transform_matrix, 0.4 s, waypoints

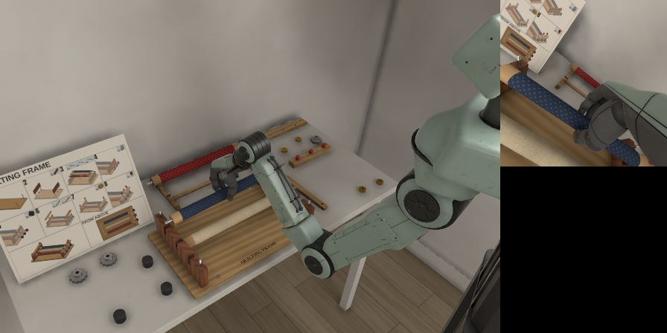R 648 -103 941, -6 1 -100, 94 -33 -6, 28, tips 19 32 148, 31 79 150, 8 79 149, -14 52 67. Base. Camera 55 718 1871, 41 -66 -63, -83 -55 4
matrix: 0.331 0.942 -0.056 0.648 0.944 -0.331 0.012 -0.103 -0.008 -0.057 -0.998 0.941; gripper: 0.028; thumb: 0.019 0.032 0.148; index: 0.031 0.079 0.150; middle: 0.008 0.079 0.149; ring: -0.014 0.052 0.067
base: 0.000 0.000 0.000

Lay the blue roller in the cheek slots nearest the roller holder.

matrix: 0.329 0.943 -0.041 0.648 0.944 -0.329 0.008 -0.103 -0.006 -0.041 -0.999 0.916; gripper: 0.013; thumb: 0.021 0.054 0.142; index: 0.029 0.068 0.147; middle: 0.008 0.069 0.146; ring: -0.014 0.051 0.067
base: -0.001 0.000 0.001
